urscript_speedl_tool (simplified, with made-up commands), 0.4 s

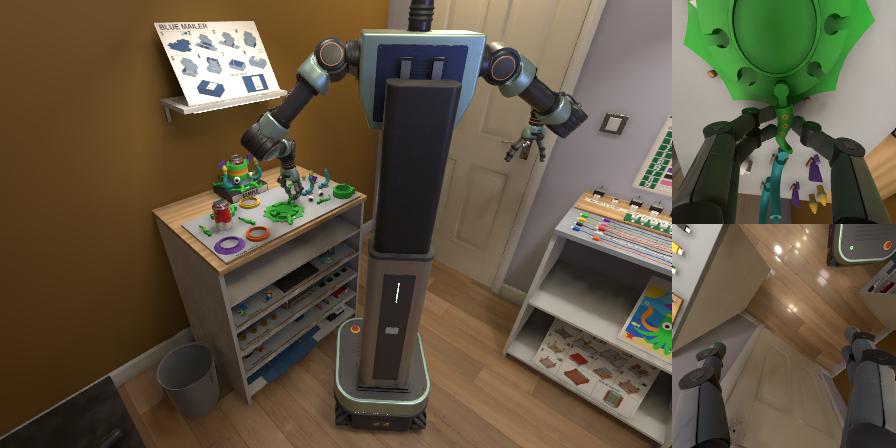R 834 547 1403, 0 100 0, -100 0 5, 126, tips 0 -75 146, 12 74 147, -12 74 147. L -186 709 1347, 5 99 14, -86 -2 51, 13, tips 0 15 145, 12 -15 146, -12 -14 146. Base. Camera 1625, 1 54 84, 100 -1 0

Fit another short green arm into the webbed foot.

right: speedl(in_tool([0.000, 0.000, 0.000, 0.00, 0.00, 0.00]), a=5)
right: rq_move(0)
right: set_thumb([0.000, 0.000, 0.000])
right: set_index([0.000, 0.000, 0.000])
right: set_middle([0.000, 0.000, 0.000])
left: speedl(in_tool([-0.002, -0.002, 0.006, 0.00, 0.00, 0.00]), a=5)
left: rq_move(255)
left: set_thumb([0.000, 0.000, 0.000])
left: set_index([0.000, 0.000, 0.000])
left: set_middle([0.000, 0.000, 0.000])
set_base([0.000, 0.000, 0.000])
